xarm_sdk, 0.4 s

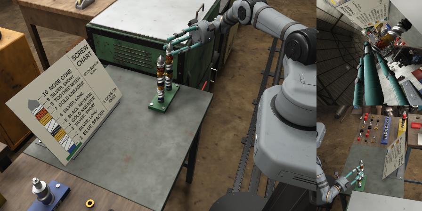R 519 -300 249, 59 81 -1, -2 0 -100, 52. Base. Camera 265 612 841, 23 -67 -70, -95 -32 -1
arm.set_servo_cartesian([518.8, -300.4, 249.3, -90.5, 0.8, -36.2])
arm.set_gripper_position(343)
base.move(0.0, 0.0, 0.0)

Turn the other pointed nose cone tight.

arm.set_servo_cartesian([517.0, -303.0, 253.1, -108.0, 0.9, -36.0])
